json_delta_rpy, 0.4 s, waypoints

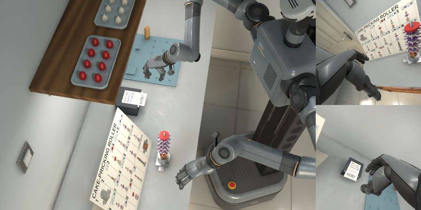R 540 -214 1043, 1 2 -100, 79 -61 0, 41, tips 17 17 124, 26 75 125, 6 75 124, -13 41 67. L 530 300 1049, 1 0 -100, -100 0 -1, 96, tips 17 13 122, 29 -106 123, 6 -107 125, -18 -107 121. Base. Camera 841 835 2437, -16 -53 -83, -96 28 1

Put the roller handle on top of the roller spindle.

{"right": {"position": {"x": -21.9, "y": -146.0, "z": -21.2}, "rotation": {"roll": -0.2, "pitch": 0.2, "yaw": -6.5}, "grip": 0.44, "thumb": {"thumb_x": 0.3, "thumb_y": 0.7, "thumb_z": -0.2}, "index": {"index_x": 0.1, "index_y": 0.7, "index_z": 0.1}, "middle": {"middle_x": 0.0, "middle_y": 0.7, "middle_z": 0.2}, "ring": {"ring_x": 0.1, "ring_y": 0.2, "ring_z": 0.2}}, "left": {"position": {"x": 0.2, "y": 0.0, "z": 0.5}, "rotation": {"roll": 0.1, "pitch": 0.0, "yaw": 0.0}}}
